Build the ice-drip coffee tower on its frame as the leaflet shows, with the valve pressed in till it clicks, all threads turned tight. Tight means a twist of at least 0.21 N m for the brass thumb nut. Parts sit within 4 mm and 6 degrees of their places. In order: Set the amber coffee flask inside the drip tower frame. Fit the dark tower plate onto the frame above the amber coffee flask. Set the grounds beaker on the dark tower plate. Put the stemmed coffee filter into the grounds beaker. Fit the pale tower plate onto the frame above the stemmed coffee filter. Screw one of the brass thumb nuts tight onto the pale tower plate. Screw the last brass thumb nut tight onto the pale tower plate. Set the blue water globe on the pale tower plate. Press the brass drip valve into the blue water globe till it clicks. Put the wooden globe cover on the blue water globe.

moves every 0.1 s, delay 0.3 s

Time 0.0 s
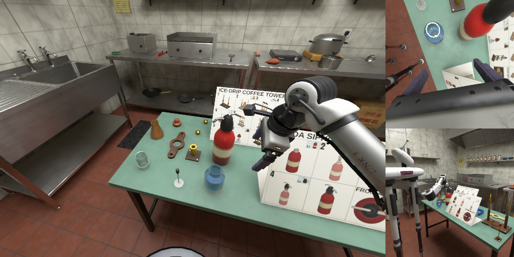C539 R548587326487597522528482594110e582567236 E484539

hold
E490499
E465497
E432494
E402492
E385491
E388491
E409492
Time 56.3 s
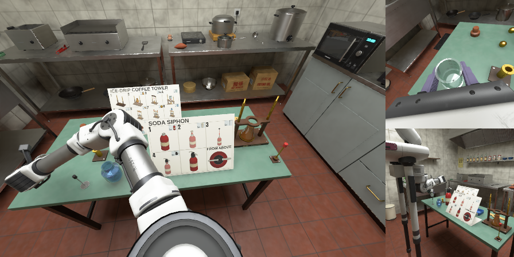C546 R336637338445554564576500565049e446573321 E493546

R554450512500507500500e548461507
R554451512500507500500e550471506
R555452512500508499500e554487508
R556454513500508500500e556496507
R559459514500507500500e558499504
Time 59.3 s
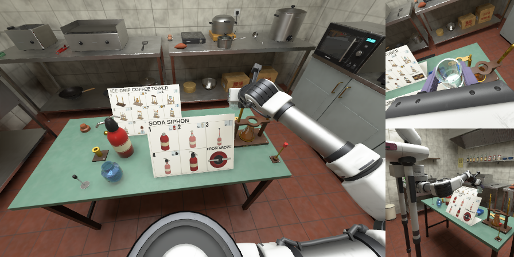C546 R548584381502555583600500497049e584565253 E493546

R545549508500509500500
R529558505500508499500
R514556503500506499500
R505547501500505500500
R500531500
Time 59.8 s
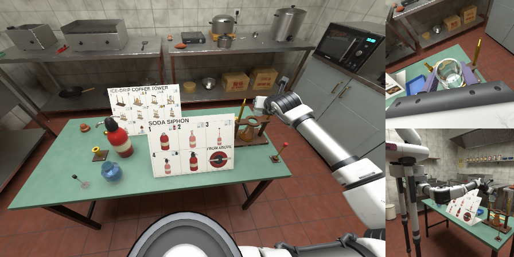C546 R578600387514555582599500483049e585574250 E493546

R499518500500502500500
R499507500
hold
hold
R500500499
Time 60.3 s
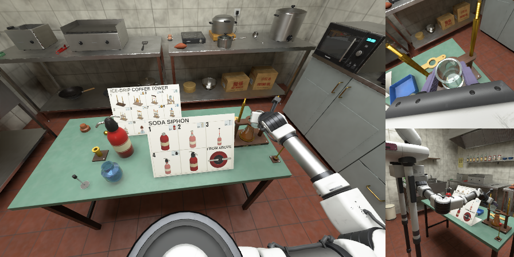C546 R581618387520555582597500477049e584589251 E493546

R501500501
R502500508
R503500517e499495517
R505500524
R506500528
R505501527
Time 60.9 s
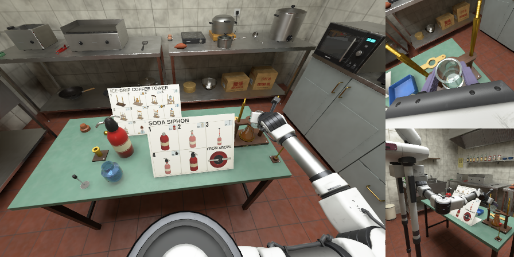C546 R581619389520555581597500477049e584590252 E493546

R504503522500500499500
R503506513
R501508505
R501506500
hold
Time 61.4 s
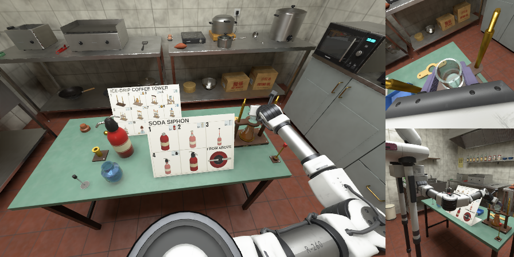C546 R584620402520555581597500477049e582588265 E493546

hold
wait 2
R499505500
R499510500
R499513500
R500512500
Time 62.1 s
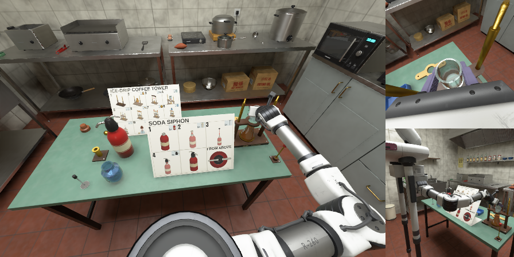C546 R584622403520555581597499477049e582590266 E493546

R500512500e499504501
R500511500
R500507500
hold
R500501500499500500500
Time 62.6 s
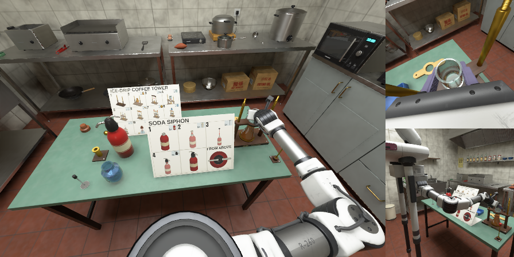C546 R584628403520555581597499477049e581593266 E493546

hold
hold
R500501500500500500521
hold
hold
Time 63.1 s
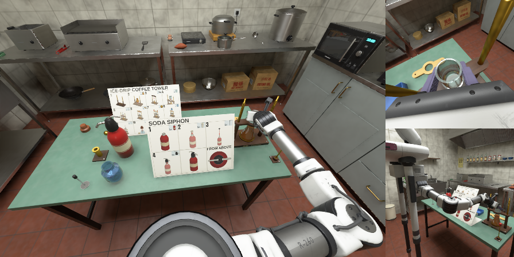C546 R584630403520555581597499477049e581594266 E493546

hold
hold
hold
R500498498
R498493491
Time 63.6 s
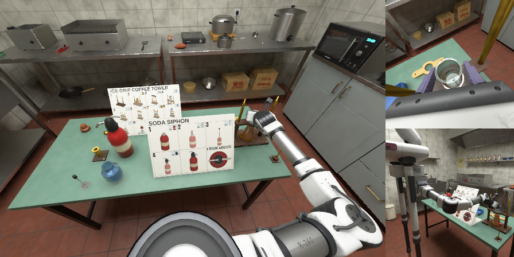C546 R584630403520555581597500477070e581594266 E493546

R496488483500500500486
R495482478
R495476478500499500500
R496465484500497501500
R497453490500494501500e506462489
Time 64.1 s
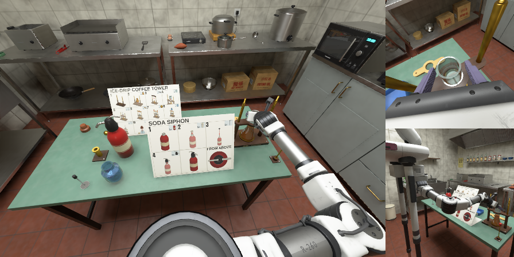C546 R583628399520555581597499477070e582593263 E493546

R496441496499492500500
R492431500499490500500
R480430502500489501500
R468435503500487501500
R451450505500487500500
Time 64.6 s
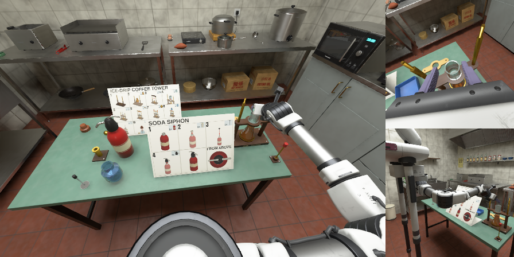C546 R581607392514555582599500484056e585578255 E493546

R438464506500487500500
R428480506500488500500
R424491506500489500500
R422497506500489500500
R421499506499489501500
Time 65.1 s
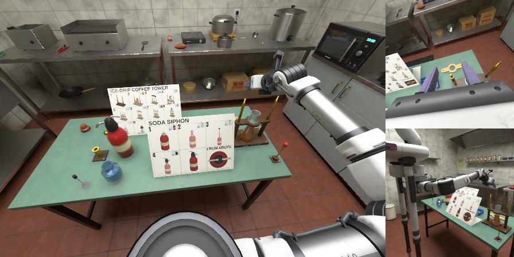C546 R564579393497556583600500504056e583562259 E493546

R422500506499490501500e487489534
R422500505500490500500e484488536
R421500503500489500500e482490537
R422500501500489500500
R422500497500489500500
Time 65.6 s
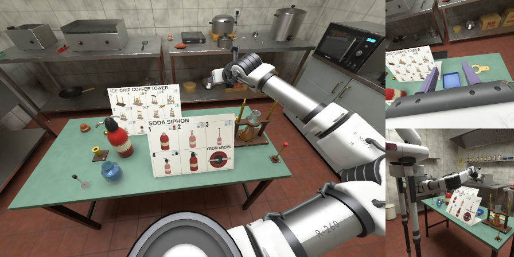C546 R520575397479556580597501525056e578557275 E493546

R423500490500489500500
R425500481500489500500
R427499474500489500500e477491526
R430499466500489500500e477488522
R433500459500490500500
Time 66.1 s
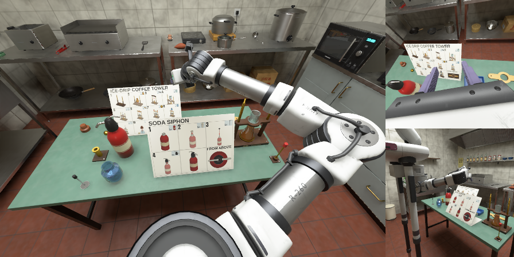C546 R479575397464557574590500544056e567553294 E493546

R436500454499490500500
R438499452499489500500
R439499451500489500500
R438500451500489500500e466500527
R438500451500490500500e460507531
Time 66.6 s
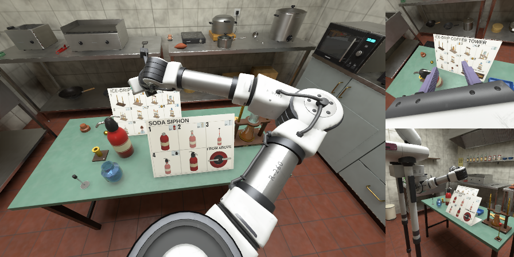C546 R443575378451557566580500560056e555547307 E493546

R438500451499490500500e455503529
R439501451499489500500e451494523
R440503451500489500500e448491519
R442511452500489500500e447498518
R445522455500488500500e449507517
